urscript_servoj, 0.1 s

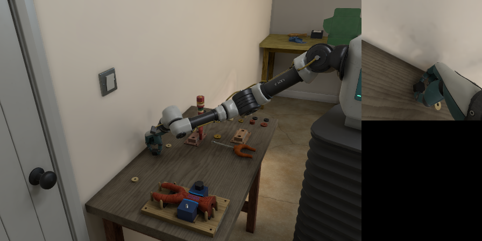R joints 16 48 54 13 -62 67, 370 -733 19, 0 0 -100, 14 -99 0, 17, tips 15 23 124, 16 66 125, 6 44 70, -10 40 62, -21 40 56. Torso joints 366. Base. Camera 1110 207 755, -62 -64 -44, -70 71 -4
servoj([0.2858, 0.8453, 0.9487, 0.2196, -1.0853, 1.1717])
rq_move(209)
set_thumb([0.015, 0.023, 0.124])
set_index([0.016, 0.066, 0.125])
set_middle([0.006, 0.044, 0.070])
set_ring([-0.010, 0.040, 0.062])
set_little([-0.021, 0.040, 0.056])
set_torso([0.366])
set_base([0.000, 0.000, 0.0000])

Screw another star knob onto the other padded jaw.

rq_move(247)
set_thumb([0.016, 0.030, 0.123])
set_index([0.016, 0.059, 0.124])
set_middle([0.006, 0.044, 0.067])
set_ring([-0.010, 0.040, 0.059])
set_little([-0.021, 0.039, 0.055])
set_base([0.000, 0.000, -0.0001])
